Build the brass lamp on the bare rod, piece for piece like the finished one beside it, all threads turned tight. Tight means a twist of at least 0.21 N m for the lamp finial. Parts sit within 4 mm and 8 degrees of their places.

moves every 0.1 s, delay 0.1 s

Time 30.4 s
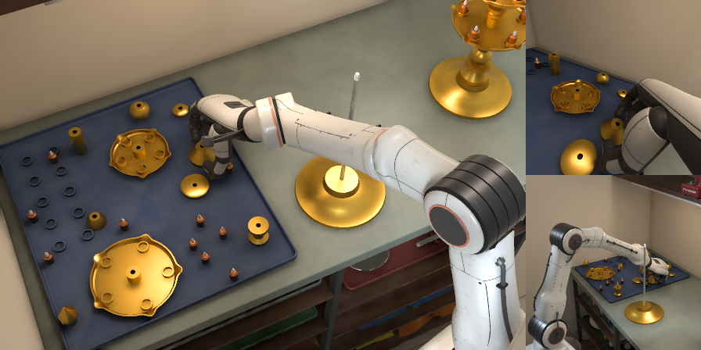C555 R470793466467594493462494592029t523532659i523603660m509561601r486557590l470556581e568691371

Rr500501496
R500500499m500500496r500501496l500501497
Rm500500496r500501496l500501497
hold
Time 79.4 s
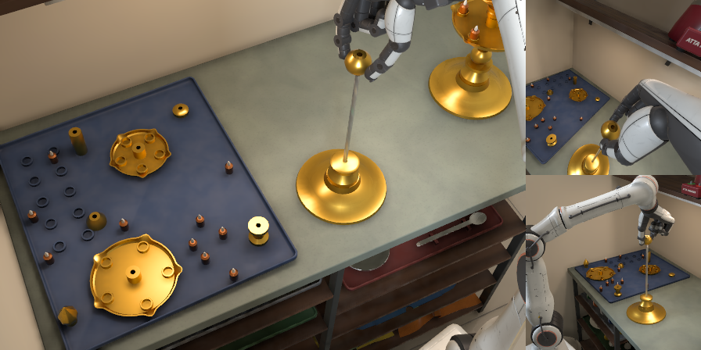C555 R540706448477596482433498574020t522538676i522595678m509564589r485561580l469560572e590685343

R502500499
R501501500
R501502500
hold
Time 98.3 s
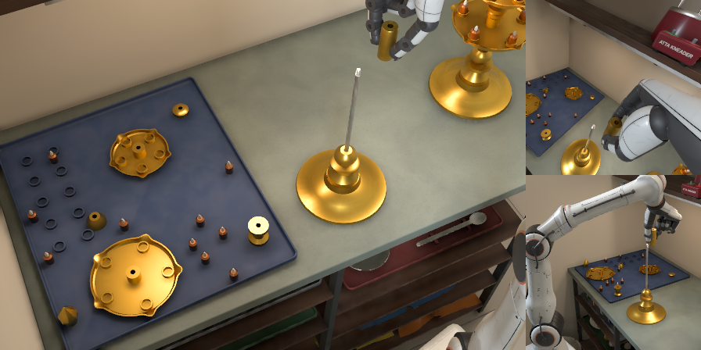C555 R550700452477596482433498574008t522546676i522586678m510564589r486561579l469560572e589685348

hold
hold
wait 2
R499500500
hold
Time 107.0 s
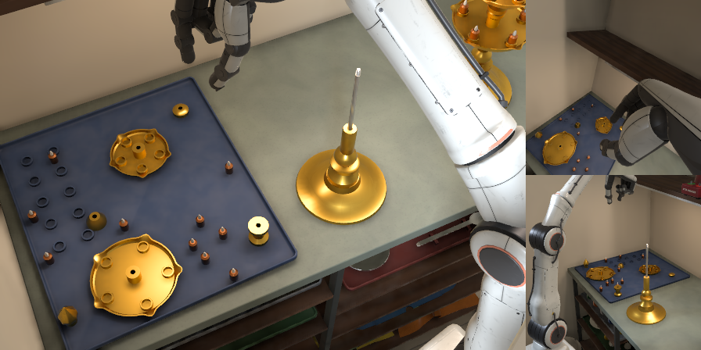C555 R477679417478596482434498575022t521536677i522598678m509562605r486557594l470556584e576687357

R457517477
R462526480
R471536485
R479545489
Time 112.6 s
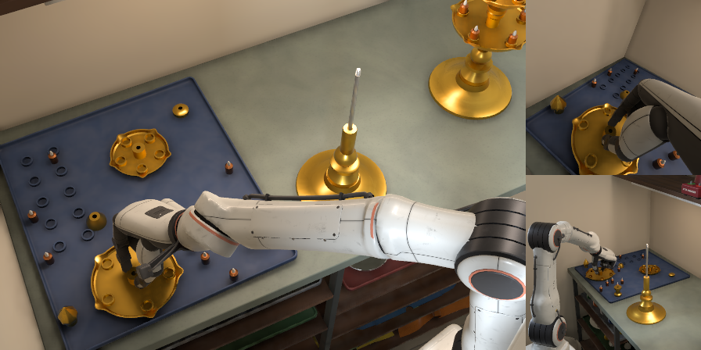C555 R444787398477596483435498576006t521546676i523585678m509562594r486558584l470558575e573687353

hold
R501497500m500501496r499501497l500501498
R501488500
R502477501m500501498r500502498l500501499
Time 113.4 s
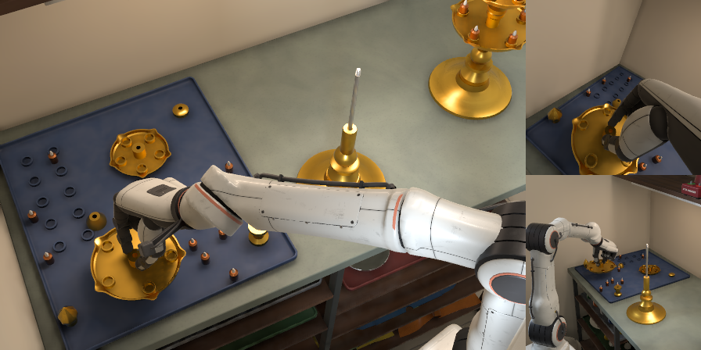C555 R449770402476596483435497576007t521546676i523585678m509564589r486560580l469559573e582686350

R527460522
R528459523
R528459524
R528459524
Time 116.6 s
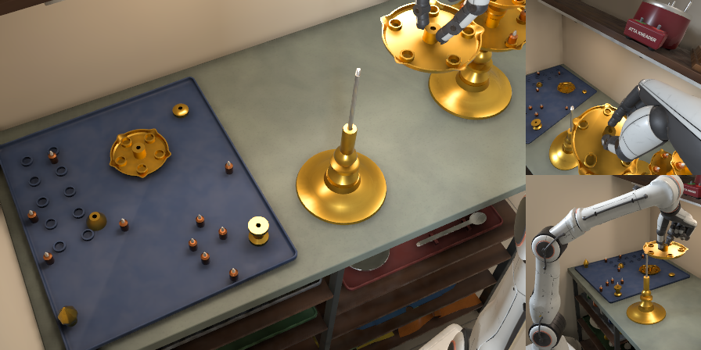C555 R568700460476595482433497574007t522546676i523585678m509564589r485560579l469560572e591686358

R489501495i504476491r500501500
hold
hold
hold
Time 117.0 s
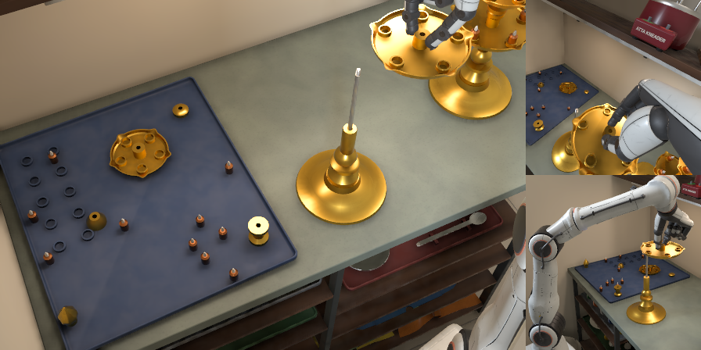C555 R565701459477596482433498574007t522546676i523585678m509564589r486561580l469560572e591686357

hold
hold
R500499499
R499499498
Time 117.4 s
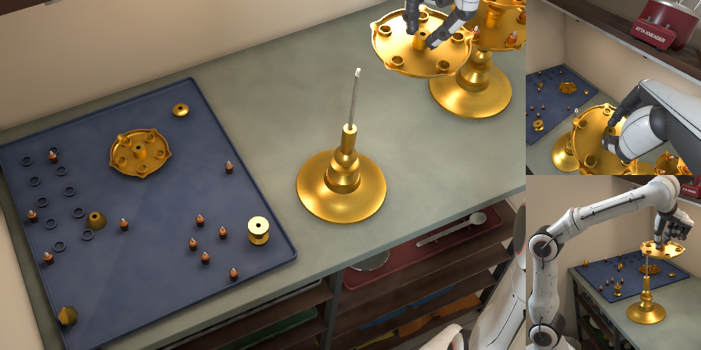C555 R566701459477596482433498574007t522546676i523585678m509564589r486561580l469560572e591686357

hold
hold
hold
R492498496
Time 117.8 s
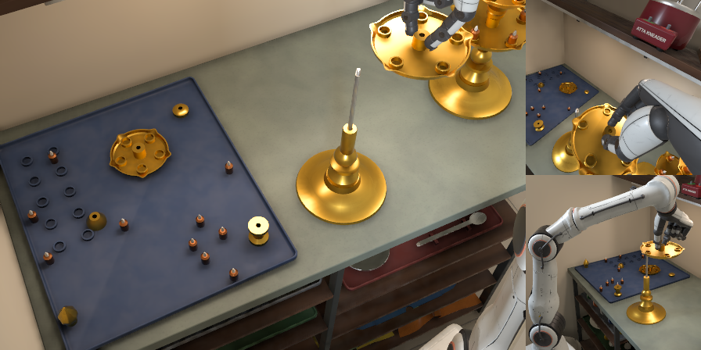C555 R565701458477596482433498574007t522546676i523585678m509564589r486561580l469560572e591686356

R483499492
R473499488
R466499486t503521494
R464498485
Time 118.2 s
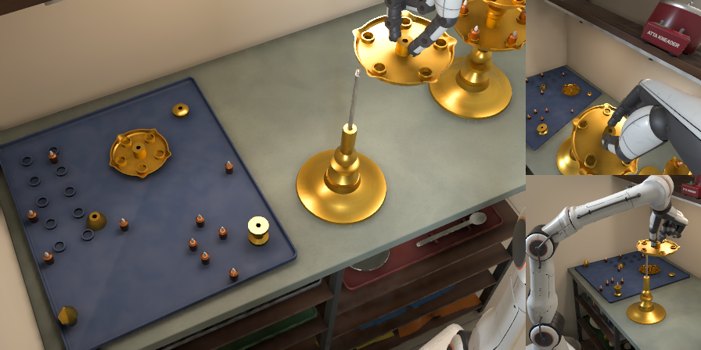C555 R552702453477596481433498574007t522545676i523585678m509564589r486561580l469560572e589685351

R466498486
R473498489
R481499491
R490500495
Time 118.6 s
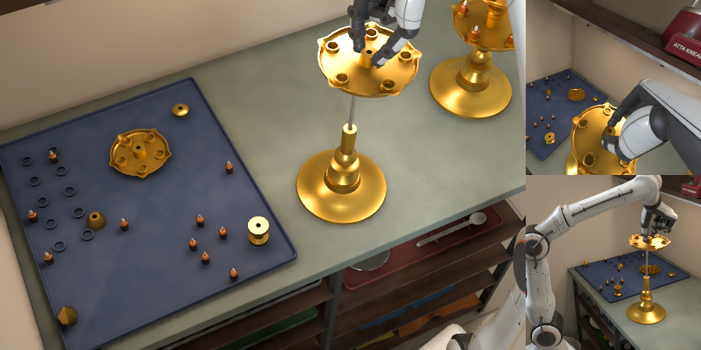C555 R542702449478596482433499574008t523545677i523584678m509564589r486561580l469560572e589685346

R496502498
R499503499
R500503499
R501502499
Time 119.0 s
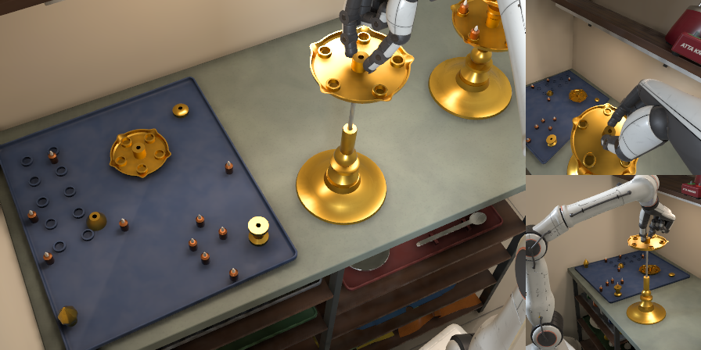C555 R540704448477596482433498574008t523545677i523584678m509564589r486561580l469560572e589685344

R502500500
R501500501
R500500502
R499500501
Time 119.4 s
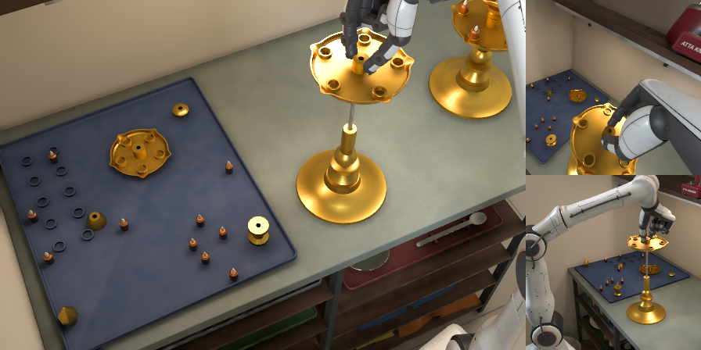C555 R541704449477596482433498574008t523545677i523584678m509564589r486561580l469560572e589685344

R499500500
R499499498
hold
R501499498
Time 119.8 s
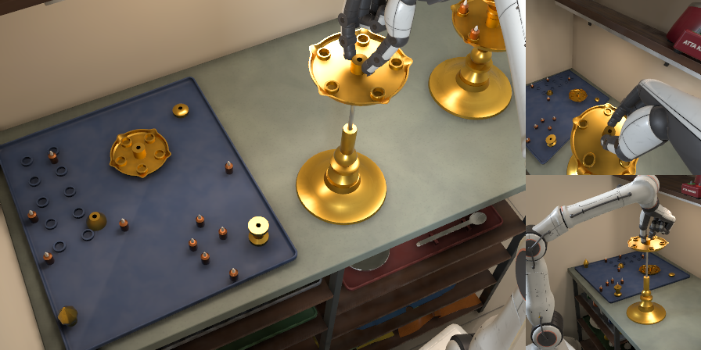C555 R540705449477596482433498574008t523545677i523584678m509564589r486561580l469560572e590685344

hold
R501500500
hold
R501500500
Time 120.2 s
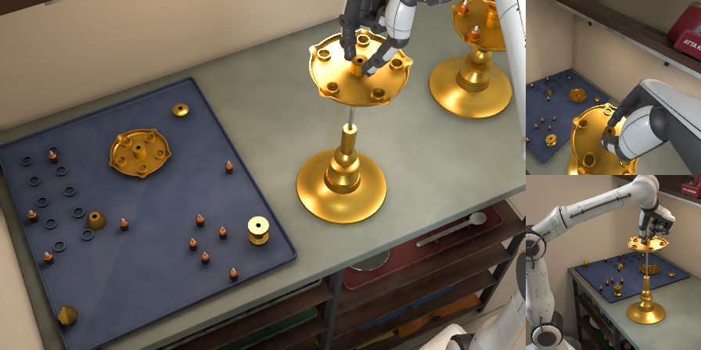C555 R540705449477596482433498574008t523545677i523584678m509564589r486561580l469560572e590685344

hold
hold
hold
R500508499
R500519499
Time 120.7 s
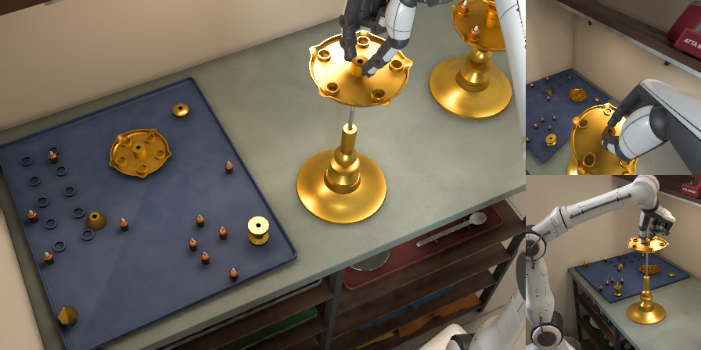C555 R540707449477596482433498574008t523545677i523584678m509564589r486561580l469560572e590685343

R501530499
R501538499
R500541499
R500542499
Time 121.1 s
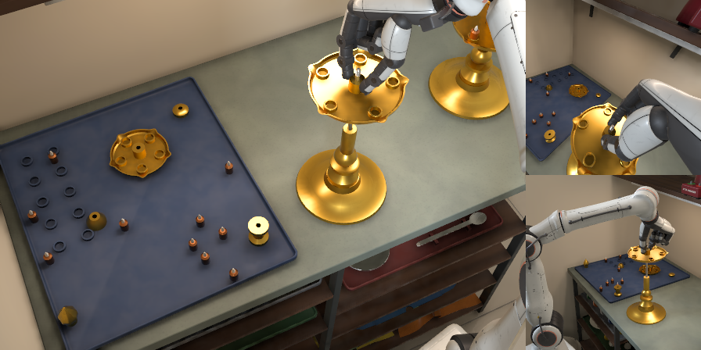C555 R540723449477596482433498574008t523545677i523584678m509564589r486561580l469560572e590686339

R501541499
R501538499
R501529499
R501519499
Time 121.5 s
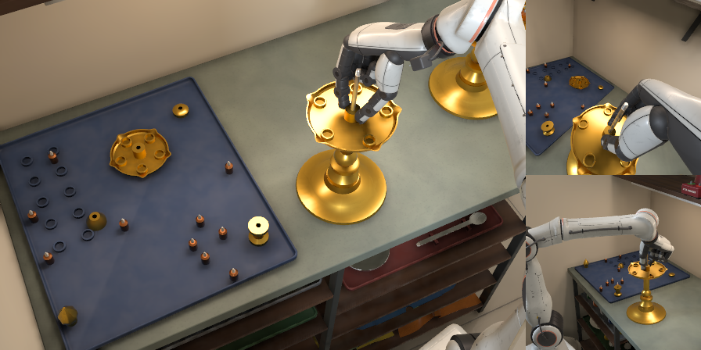C555 R540738449477595481433498574008t523545677i523584678m509564589r486561580l469560572e590686337

R501509499
R500502499
hold
hold
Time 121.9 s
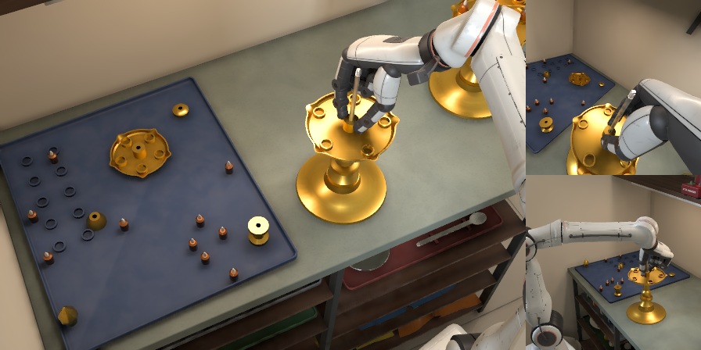C555 R540742449477596482433498574008t523545677i523584678m509564589r486561580l469560572e590686336

R501502499t501517495i502482494
Rt500506498i500494498
Rt500499500i500501500
Rt500499500
Rt500498500i500501500
Rt500498500i500501500
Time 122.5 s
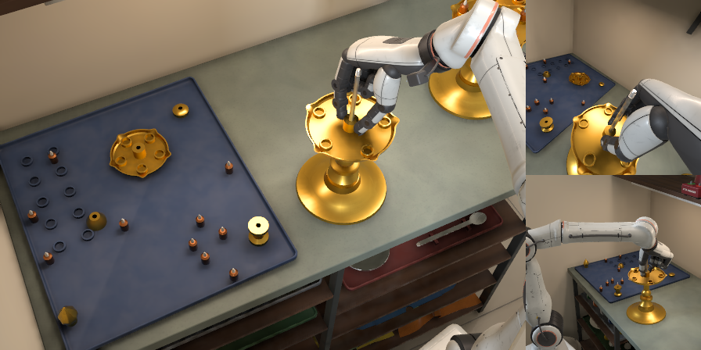C555 R540742449477596482433498574011t523543677i523587678m509564589r486561580l469560572e590686336

Rt500494500i500506500m500499502r500499502l500499502
Rt499494500i499510499m500500503r500500505l500500504
Ri499508500m500499510r500498505l501497507
Ri499504500m500499507r500495506l502496506
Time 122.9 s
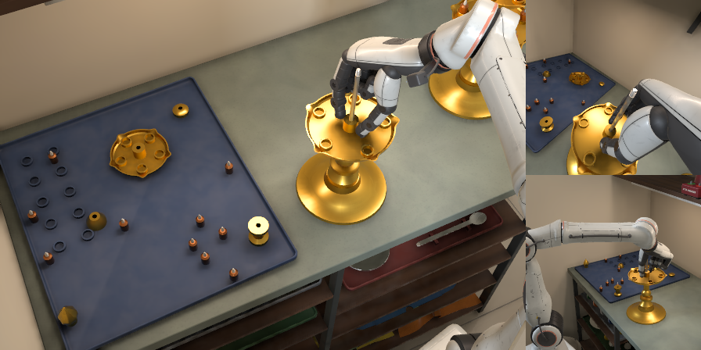C555 R540742448477596482433498574020t522537677i522594678m509563592r486560583l468559576e590686336

R500498500m499501506r500497506l501498506
R503489503m499501505r500498505l501499505
R507479506m500500503l500500503
R507473506m500500503r500500503l501500502
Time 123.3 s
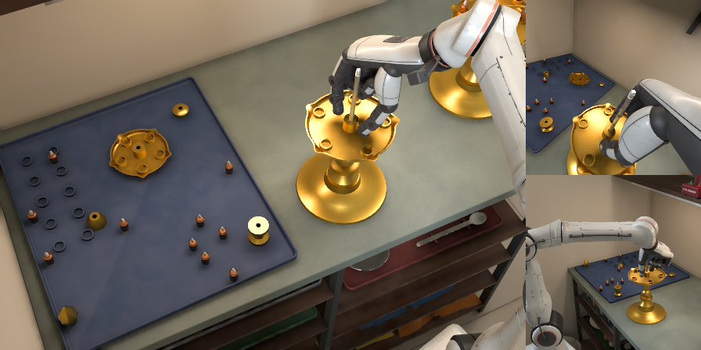C555 R541739449477596482433498574022t522536677i522597678m509563601r486556591l470555583e590686337

R503471505m500500503
R494477502r500501502
R484485498500501500500m500500502
R471494492m500499502
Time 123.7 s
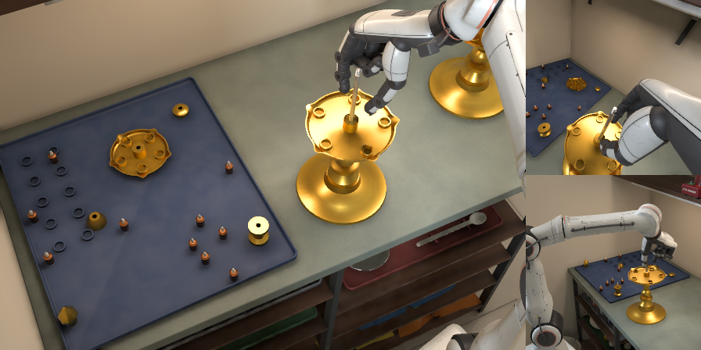C555 R539728451477596482433498575022t522536677i522597678m509562604r486557593l470556585e590685339

R461501487500501500500r500500501
R455506484501502501500m500500501
R451508483501502501500
R449509482501502501500
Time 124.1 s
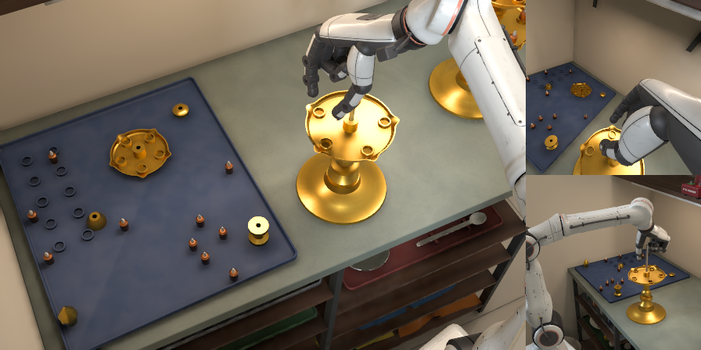C555 R520730445477596483435498576022t522536677i522597678m509562605r486557594l470556585e593686337

R449510483501502501500
R450510484501502502500
R450511486500502502500
R449512488500502502500
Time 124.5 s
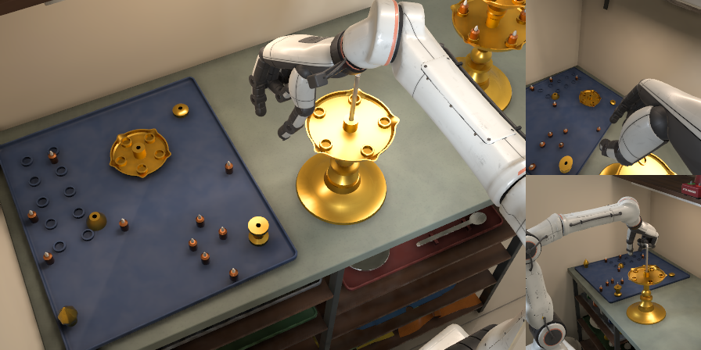C555 R501734439477596484437498577022t522536677i522597678m509562605r486557594l470556585e594686340

R449513490501502502500
R449515491501502501500
R449516493501502501500
R448516496501502502500
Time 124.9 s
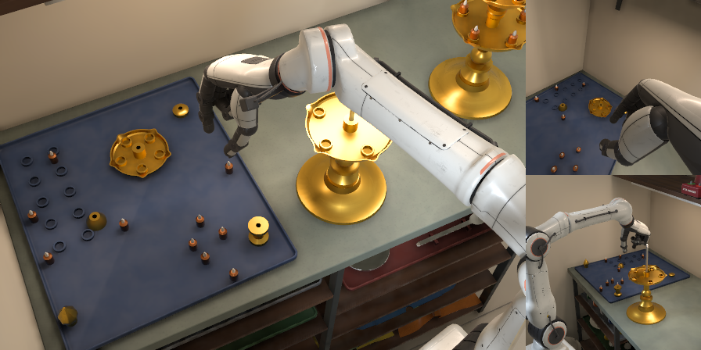C555 R478740435476596485439498579022t522536677i522597678m509562605r486557594l470556585e588685348

R449517498500502502500
R451518500500502502500
R450519501501502502500
R450519501501502502500
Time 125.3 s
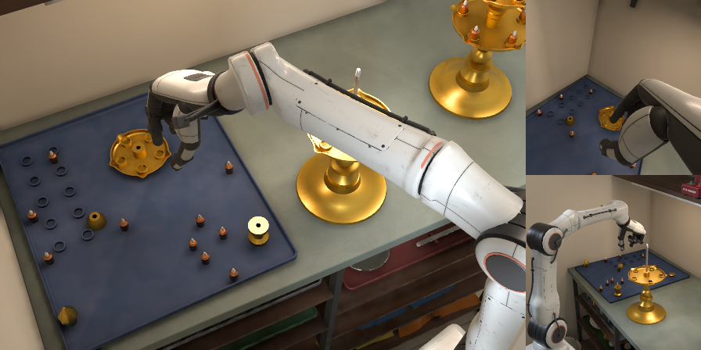C555 R456748434475596485441497581022t522536677i522597678m509562605r486557594l470556585e575687357

R451519501501503502500
R451519501
R451519501501502502500
R451519501501502502500
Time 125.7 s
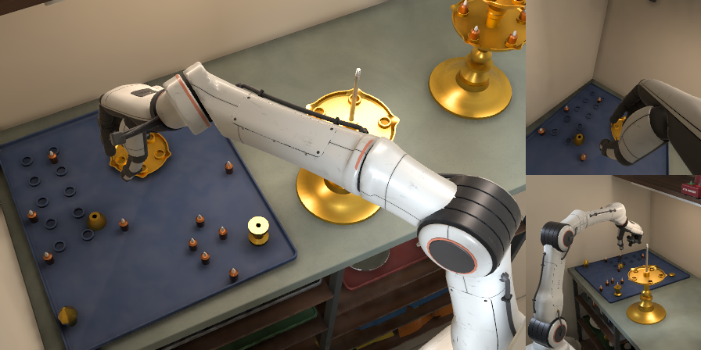C555 R431758435474596487444496583022t522536677i522597678m509562605r486557594l470556585e558693365

R451519501501502502500
R451519502501502501500
R453520501500502501500
R459523498500502502500
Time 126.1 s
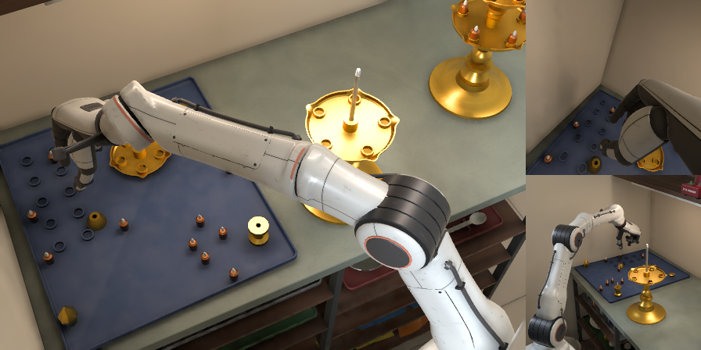C555 R409766435474596488446497584022t522536677i522597678m509562605r486557594l470556585e540704371

R467526496
R477524495501501502500
R486520495
R495511497
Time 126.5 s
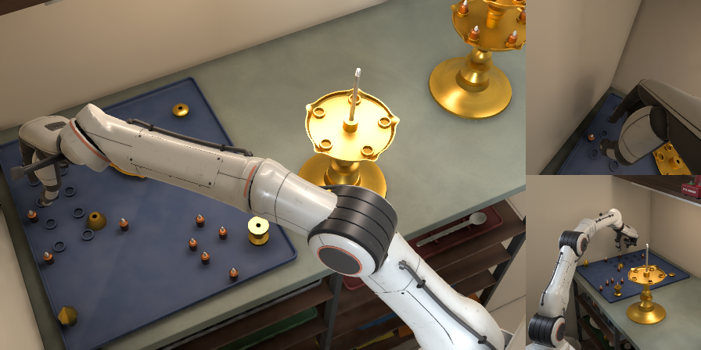C555 R398776434473596488448496585022t522536677i522597678m509562605r486557594l470556585e531712372

hold
hold
R501498500
R500500499
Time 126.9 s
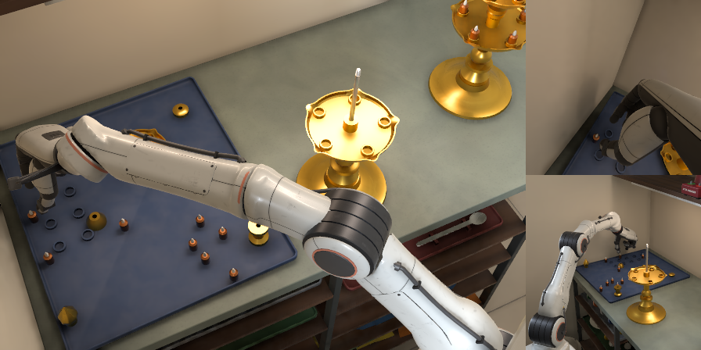C555 R397778433473595489448495585022t522536677i522597678m509562605r486557594l470556585e531712372

R497504495
R494510491500501500500
R493516491
R495519494500501500500
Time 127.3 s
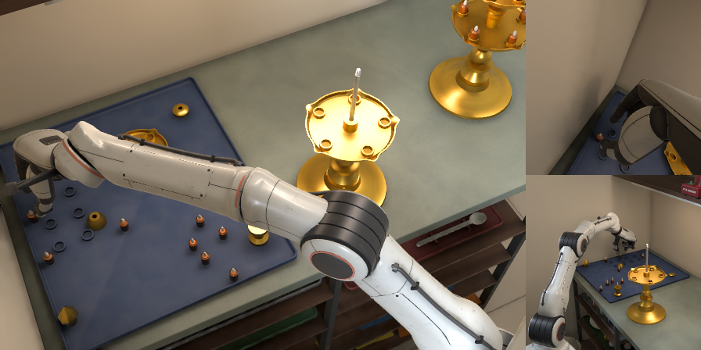C555 R395781430473596489448495585022t522536677i522597678m509562605r486557594l470556585e529714371

R497519496
R498514497
R500507499
hold
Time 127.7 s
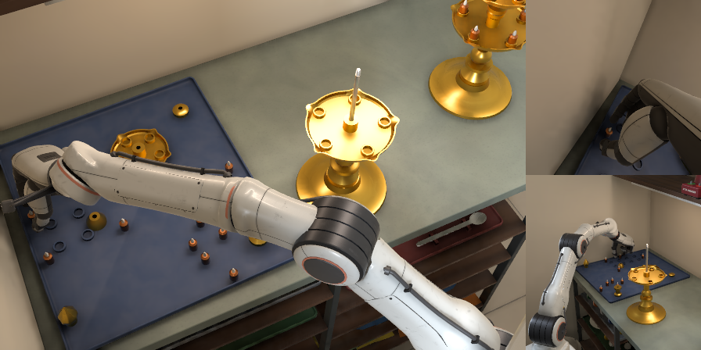C555 R393789429473596489449495586022t522536677i522597678m509562605r486557594l470556585e527715371

hold
Rt500503500i500497500
Rt500505500i500495500
hold
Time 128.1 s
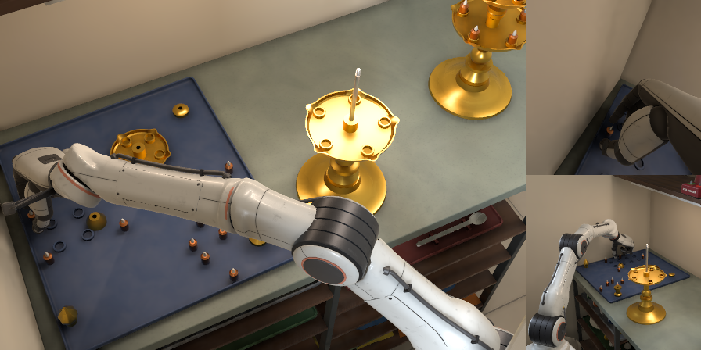C555 R393789429472596489449495586018t522539677i522594678m509562605r486557594l470556585e527715371

Rt499504500i499495500
Rt500504500i500495500
Ri500495500
Rt500504500i501494500
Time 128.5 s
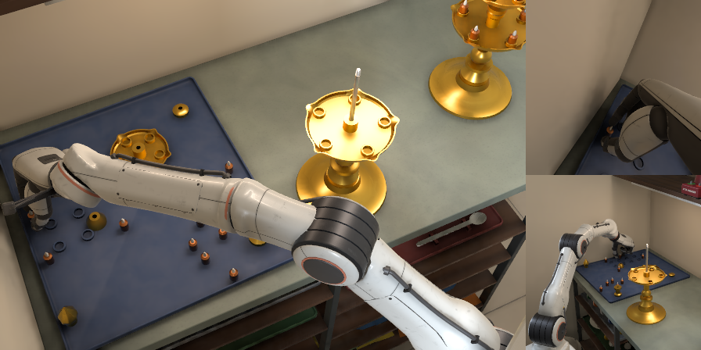C555 R393789429473596489449495586010t522544677i522588678m509562606r486557594l470556585e527715371

Rt500504500i501495500
Rt499504500i500494500
Rt499504500i500495500
Rt500504500i501494500
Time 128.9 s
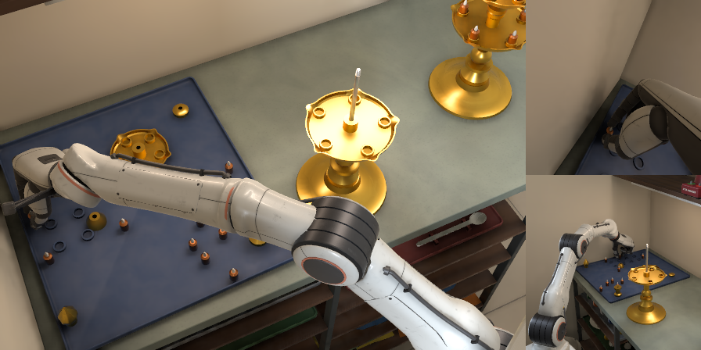C555 R393789429472596489449495586003t521548677i522582679m509562606r486557594l470556585e527715371

Rt501503499i501496499m500500499r500500499
Rt501507498i501492497m500500496r500501497l500500497
Rt501512496i501488495m500499495r500500496l501500496
Rt501513496m500500495r500500496
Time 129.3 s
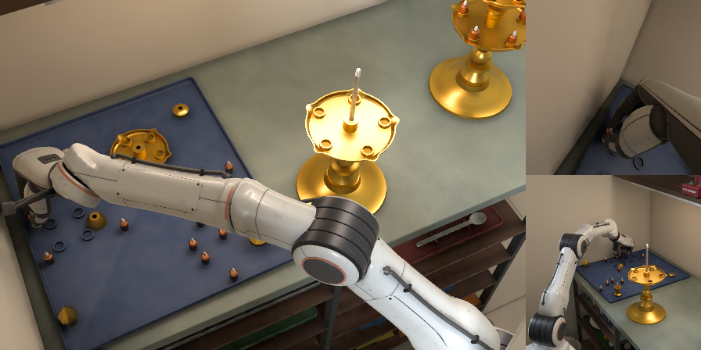C555 R393789429473596489449495586001t521549677i523580678m509562601r486557590l470556581e527715371

Rt501514496i502488496m500500495r500500496l501501496
Rm500500496r500500496
Rm500500496r500501496l501501497
Rm500500496r500501496l500501497
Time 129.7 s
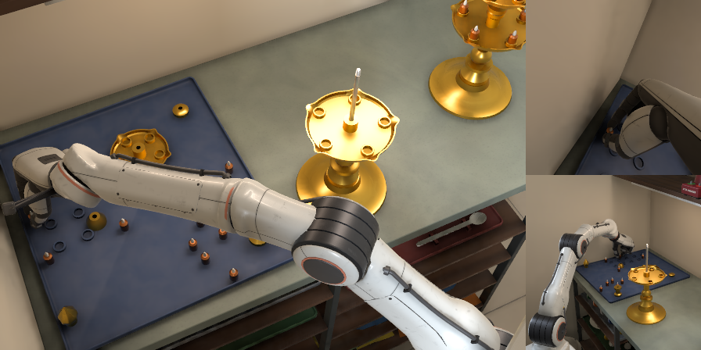C555 R393789429473596489449495586001t521549676i523581678m509562596r486557586l470557577e527715371

hold
Rt502513496m500500496r499501496l500501497
hold
Rm500501496r499501497l500501497
